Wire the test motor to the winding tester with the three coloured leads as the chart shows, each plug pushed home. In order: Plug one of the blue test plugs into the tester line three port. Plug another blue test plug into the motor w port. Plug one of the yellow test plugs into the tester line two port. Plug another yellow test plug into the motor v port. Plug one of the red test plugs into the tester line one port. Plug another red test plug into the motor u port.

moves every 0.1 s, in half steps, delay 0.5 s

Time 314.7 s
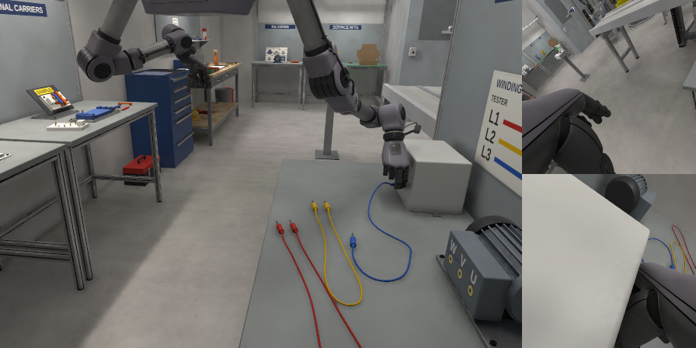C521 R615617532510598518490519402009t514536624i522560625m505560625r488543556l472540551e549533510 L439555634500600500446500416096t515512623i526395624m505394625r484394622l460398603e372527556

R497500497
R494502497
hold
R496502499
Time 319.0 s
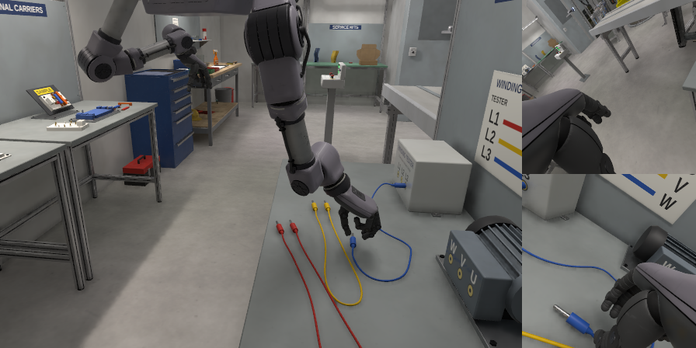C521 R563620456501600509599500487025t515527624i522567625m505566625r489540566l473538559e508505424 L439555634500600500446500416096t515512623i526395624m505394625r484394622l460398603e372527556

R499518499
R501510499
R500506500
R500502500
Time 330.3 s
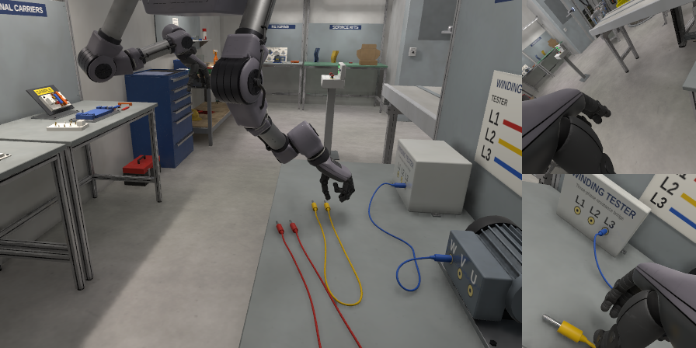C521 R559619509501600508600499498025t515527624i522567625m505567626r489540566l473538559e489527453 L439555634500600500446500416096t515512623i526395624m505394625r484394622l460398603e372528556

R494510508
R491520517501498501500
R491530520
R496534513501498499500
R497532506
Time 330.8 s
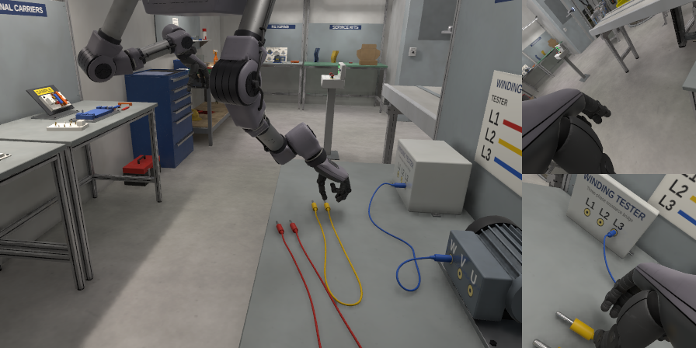C521 R557620512500600509600500503025t515527624i522567625m505567626r489540566l473538559e488528456 L439555634500600500446500416096t515512623i526395624m505394625r484394622l460398603e372527556

R499524501
R500516500
R500510500
hold
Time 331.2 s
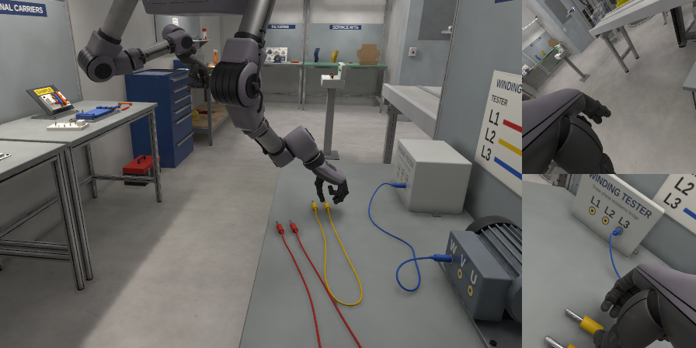C521 R556623515500600509600500503025t515527624i522567625m505567626r489540566l473538559e489530459 L439555634500600500446500416096t515512623i526395624m505394625r484394622l460398603e372527556

R500502500
hold
hold
Rt500503500i500496500m500497500
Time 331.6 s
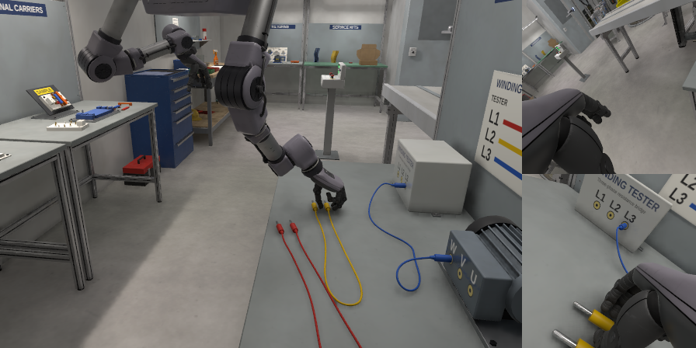C521 R556629516500600510600499504025t515527624i522567625m505567626r489540566l473538559e491532461 L439555634500600500446500416096t515512623i526395624m505394625r484394622l460398603e372527556

Rt500505500i500495500m500495500
Ri500495500
Rt500504500i499495500m500496500
Rt500504500i500495500m500496500
Rt500499500m500496500
Rt500501499i500498499m500501500
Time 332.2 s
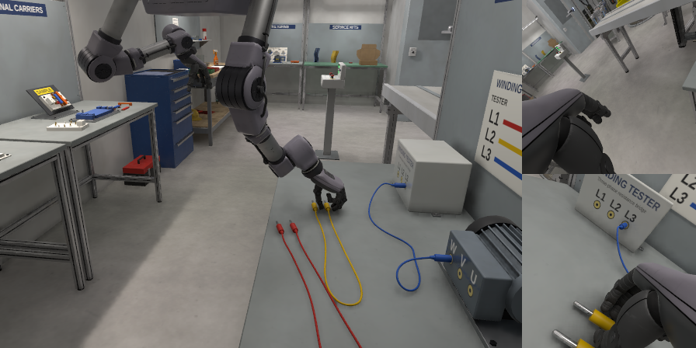C521 R556630516500600510600499504021t515528624i522565625m505565625r489540566l473538559e491532461 L439555634500600500446500416096t515512623i526395624m505394625r484394622l460398603e372527556

Rt501516495i499492497m500495498r500500499l500500499
Rt503532487i499486494m500489494r500500497l500500497
Rt505539480i498480491m500483491
Rt506537481r500500497
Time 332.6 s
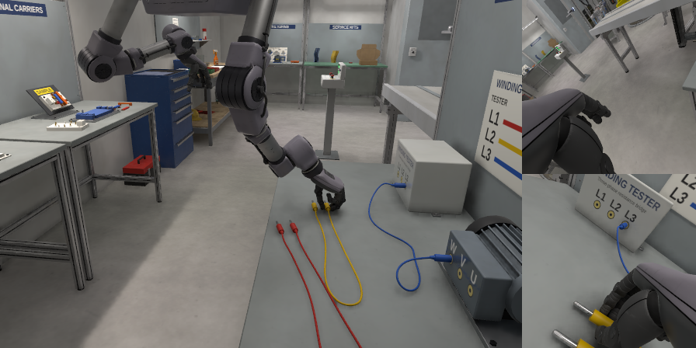C521 R556630516500600510600499504013t515532625i522560626m505560625r489540566l473538559e491532461 L439555634500600500446500416096t515512623i526395624m505394625r484394622l460398603e372527556

Ri498479491m500482491r500500497l500500498
Rl500500498
Rr500500497l500500498
Rl500501498
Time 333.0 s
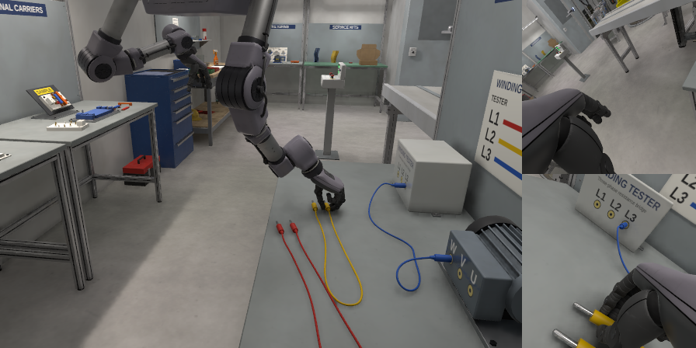C521 R556630516500600510600499504010t514534624i521559625m505559625r489540564l473538557e491532461 L439555634500600500446500416096t515512623i526395624m505394625r484394622l460398603e372527556

R506490500500502500500r500501497l500501498
R514470503500504500500
R530446510501510501500m500482490r500501498l500501498
R542430518501520501500
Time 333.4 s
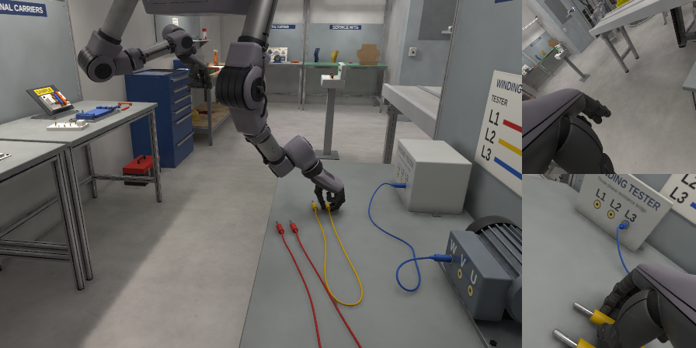C521 R556630516500600510600499504009t514535624i521559625m505559625r489540561l473538555e491532461 L439555634500600500446500416096t515512623i526395624m505394625r484394622l460398603e372527556

R548436526503536503500
R545462535504552504500r500501499l500501499
R546480542506564506500
R544488543506570506500
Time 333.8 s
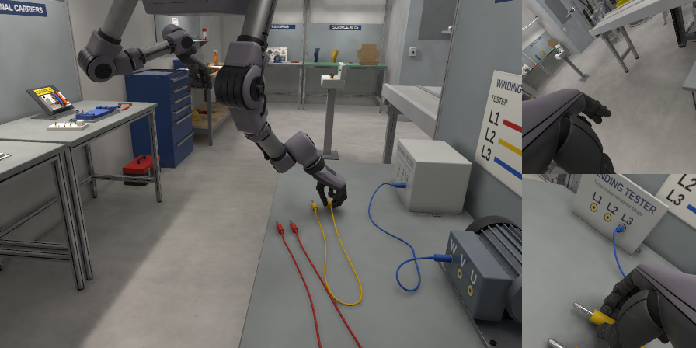C521 R558626516500599510600500502009t515535624i521559625m505559625r488541557l473539553e490532460 L439555634500600500446500416096t515512623i526395624m505394625r484394622l460398603e372527556

R544490543506570506500
R543490545506568506500
R547488546506570506500
R546488545506570506500
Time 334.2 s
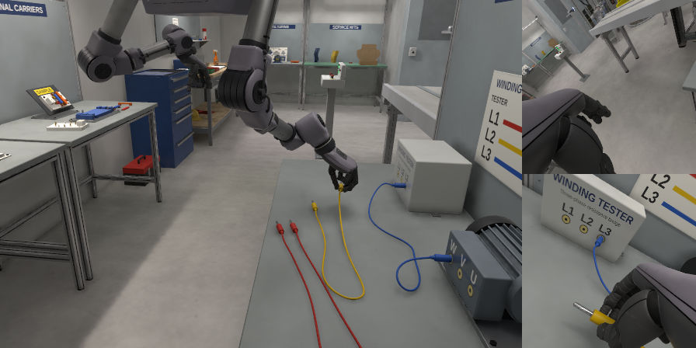C521 R566615521501599513598502478009t515535624i521559625m505559625r488542556l472540551e492534465 L439555634500600500446500416096t515512623i526395624m505394625r484394622l460398603e372527556

R546488545506570506500
R546490545504568507500
R544490543504568507500
R543492539506566506500
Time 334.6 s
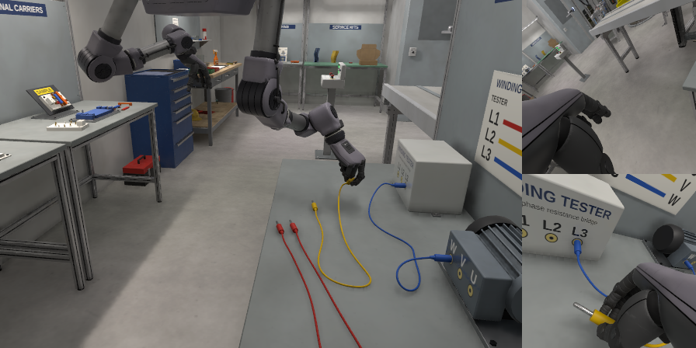C521 R576613531504598517571509430009t515535623i521559625m505559625r488543556l472540551e501540481 L439555634500600500446500416096t515512623i526395624m505394625r484394622l460398603e372527556

R545506532504556504500
R550526526503536503500
R545534518501520501500
R528526506501510501500
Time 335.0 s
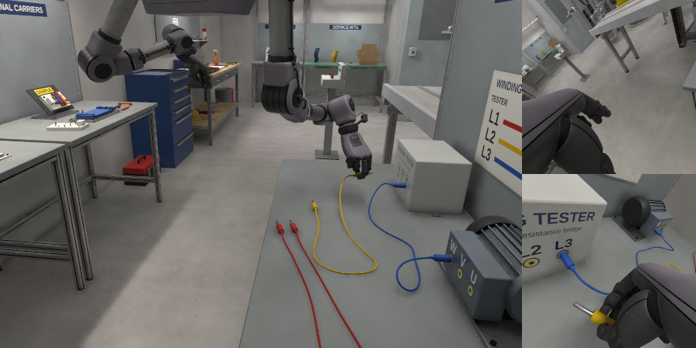C521 R586611541509598519528516405009t515535623i521559625m505559625r488543556l472540551e516542498 L439555634500600500446500416096t515512623i526395624m505394625r484394622l460398603e372527556

R516514502
R507506502
R501502501500500500500t507535482i498478490m500481490
hold
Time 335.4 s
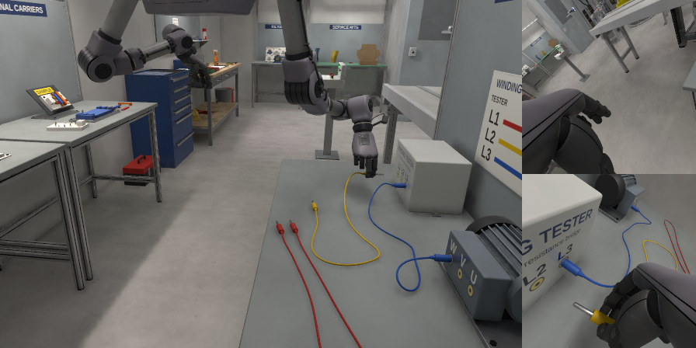C521 R596614547512598518494519402009t515535623i521559626m505559625r488543556l472540551e532538512 L439555634500600500446500416096t515512623i526395624m505394625r484394622l460398603e372527556

R500500500
hold
hold
R514500497
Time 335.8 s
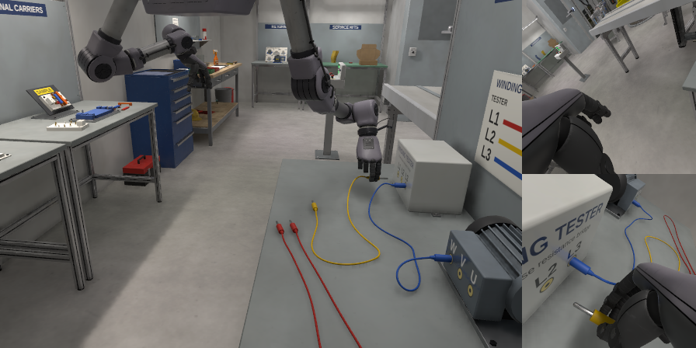C521 R599617548512598518490519402009t515535623i521559625m505559625r488543556l472540551e537536516 L439555634500600500446500416096t515512623i526395624m505394625r484394622l460398603e372527556

R530500496
R540500495
R541500497
R534500495
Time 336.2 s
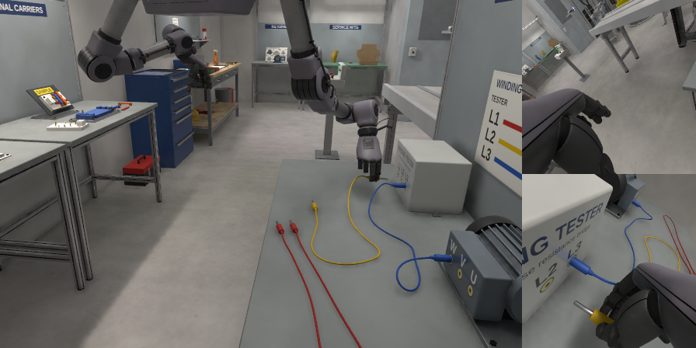C521 R599617548513598518490519402009t516535624i521559625m505558625r488543556l472540551e537536517 L439555634500600500446500416096t515512623i526395624m505394625r484394622l460398603e372527556

R527498496
R520500498
R517500497
hold
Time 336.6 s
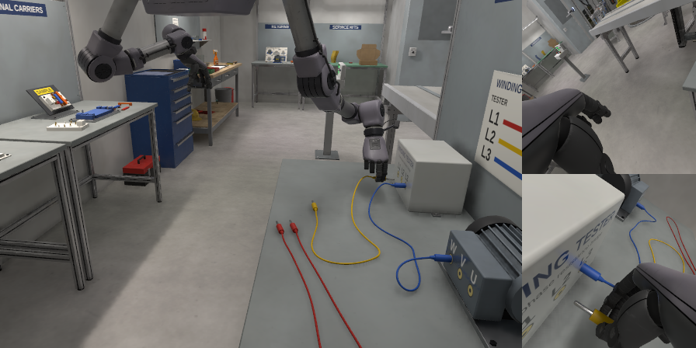C521 R605617547512598518490519402009t516535624i521559625m505558624r488543556l472540551e541534518 L439555634500600500446500416096t515512623i526395624m505394625r484394622l460398603e372527556

R504500499
hold
R500500500
hold
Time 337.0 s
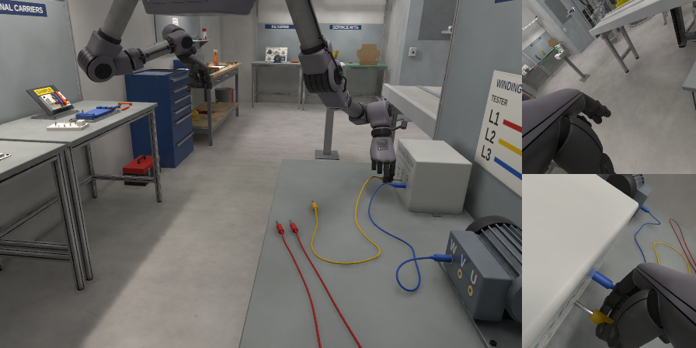C521 R610617546512598518490519402009t516535624i521559625m505558625r488543556l472540551e546531521 L439555634500600500446500416096t515512623i526395624m505394625r484394622l460398603e372527556

R501500499
R507500499
R513498499
R516498499
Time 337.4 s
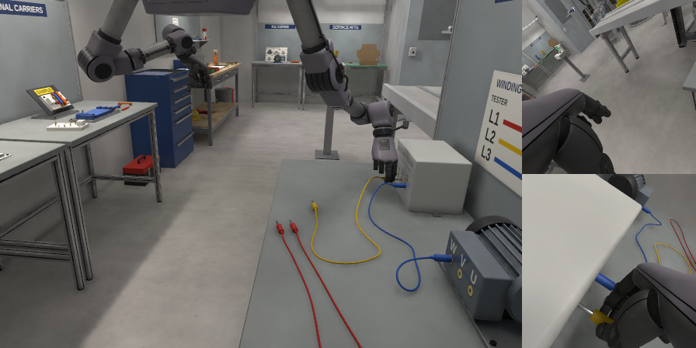C521 R612617546513598518490519402009t516535624i521559625m505558625r488543556l472540551e547531521 L439555634500600500446500416096t515512623i526395624m505394625r484394622l460398603e372527556

R517496497
R521494499
R521494499
R521494499
R524492499
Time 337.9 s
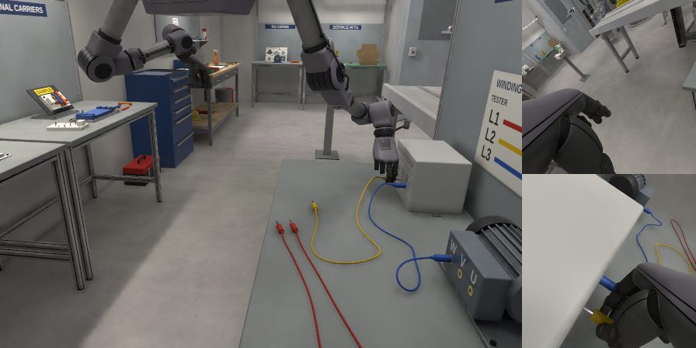C521 R613617546512598518490519402009t516535624i521559625m505558625r488543556l472540551e548530522 L439555634500600500446500416096t515512623i526395624m505394625r484394622l460398603e372527556

R528492498
R531492498
R531492498
R525494500
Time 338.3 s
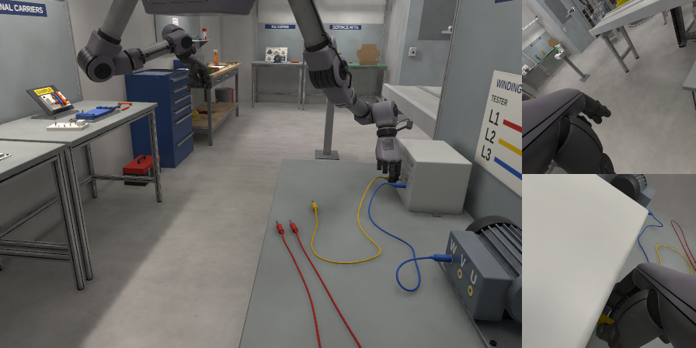C521 R615617546512598518490519402009t515535624i521559625m505559625r488543556l472540551e550528524 L439555634500600500446500416096t515512623i526395624m505394625r484394622l460398603e372527556

hold
R520492500
hold
hold
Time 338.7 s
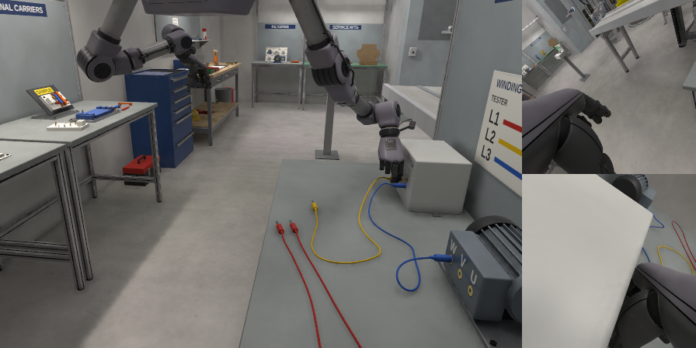C521 R617617546511598518490519402009t515535624i521559625m505559625r488543556l472540551e553526525 L439555634500600500446500416096t515512623i526395624m505394625r484394622l460398603e372527556

R510494499
R501498499
R499500499
R496502499500500500500
hold
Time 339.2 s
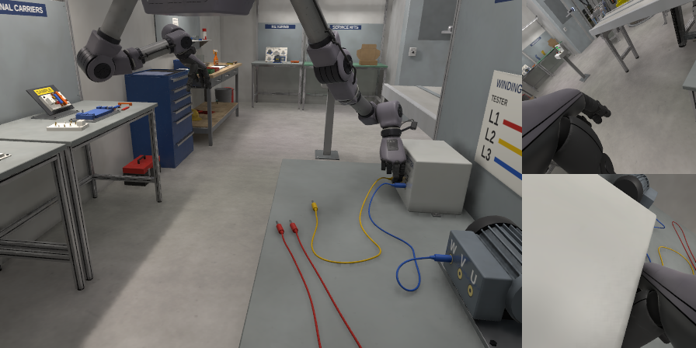C521 R618617546511598517490519402009t514535624i521559625m505559625r488543556l472540551e554525527 L439555634500600500446500416096t515512623i526395624m505394625r484394622l460398603e372527556

hold
hold
Rt503519493i499489496m500490495
Rt499500500i500499500m500499500
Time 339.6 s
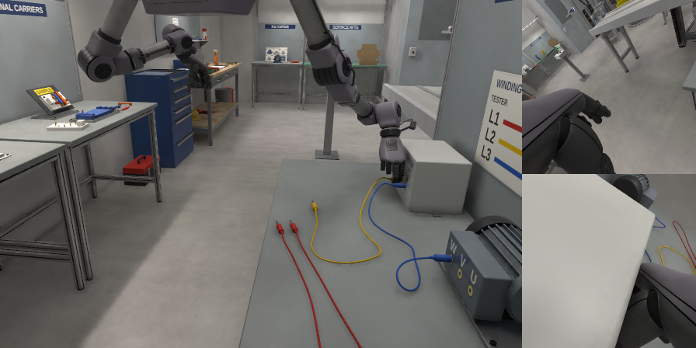C521 R617617546512598518490519402009t515534624i521559625m505559625r488543556l472540551e553527525 L439555634500600500446500416096t515512623i526395624m505394625r484394622l460398603e372527556

R500500500t500499500i500501500m500501500
hold
Rt500501500i500501500m500501500
Rt500500499i500501500m500501500
R497494500t500496500i501505500m500505500
R493484498t500494500i501507500m500507500r500498505l500499504
R487470496t500495500i500505499m500505500r500499505
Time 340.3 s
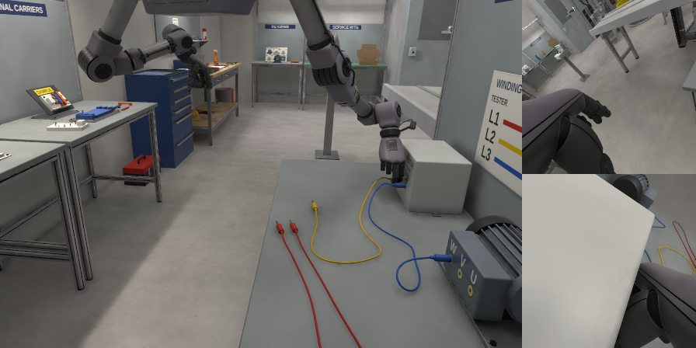C521 R617617545512598518490519402013t515532624i522560626m505559625r488543556l472540551e552527525 L439555634500600500446500416096t515512623i526395624m505394625r484394622l460398603e372527556

R480462491500496500500t500498500i500502500m500502500r500499505l500499504
R461468482499482499500r500499505l500499504
R441480471497466497500r500499505l500499504
R422496462496450496500l500499504
